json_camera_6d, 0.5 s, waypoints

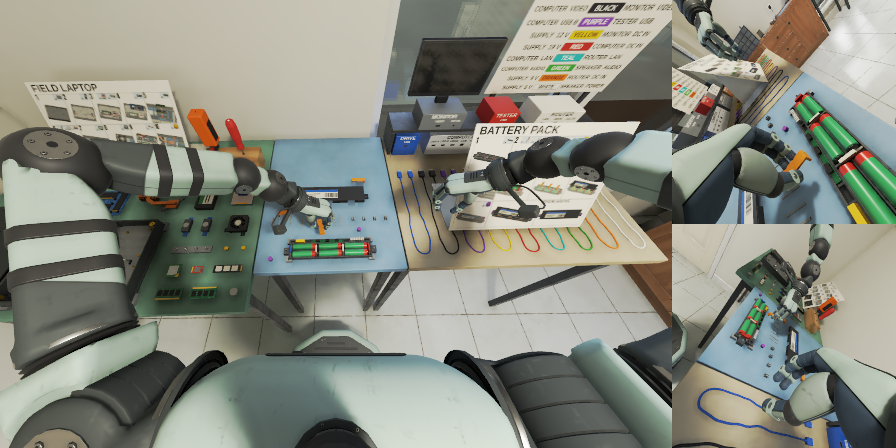R 270 -40 546, -2 53 85, -94 -30 16, 22, tips 13 22 105, 20 57 105, 5 57 105, -8 34 55. L -44 4 645, 0 52 85, -98 16 -9, 10, tips 13 -28 104, 20 -52 105, 5 -50 105, -8 -34 48. Base. Head 0 58. Camera 609, 0 -53 -85
{"right": {"position": [0.270, -0.040, 0.546], "rotation": [-0.340, 0.791, -0.508, -0.940, -0.301, 0.161], "gripper": 0.022, "thumb": [0.013, 0.022, 0.105], "index": [0.020, 0.057, 0.105], "middle": [0.005, 0.057, 0.105], "ring": [-0.008, 0.034, 0.055]}, "left": {"position": [-0.044, 0.004, 0.645], "rotation": [0.181, 0.837, -0.516, -0.983, 0.156, -0.092], "gripper": 0.010, "thumb": [0.013, -0.028, 0.104], "index": [0.020, -0.052, 0.105], "middle": [0.005, -0.050, 0.105], "ring": [-0.008, -0.034, 0.048]}, "base": [0.000, 0.000, 0.000], "head": [-0.001, 1.014]}

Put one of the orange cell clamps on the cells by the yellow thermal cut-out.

{"right": {"position": [0.271, -0.040, 0.547], "rotation": [-0.340, 0.791, -0.508, -0.940, -0.301, 0.162], "gripper": 0.023, "thumb": [0.013, 0.023, 0.105], "index": [0.020, 0.057, 0.105], "middle": [0.005, 0.057, 0.105], "ring": [-0.008, 0.034, 0.055]}, "left": {"position": [-0.092, 0.059, 0.623], "rotation": [0.041, 0.849, -0.526, -0.999, 0.038, -0.018], "gripper": 0.000, "thumb": [0.014, -0.037, 0.102], "index": [0.019, -0.048, 0.104], "middle": [0.005, -0.046, 0.104], "ring": [-0.008, -0.035, 0.047]}, "base": [0.000, 0.000, -0.001], "head": [-0.001, 1.014]}
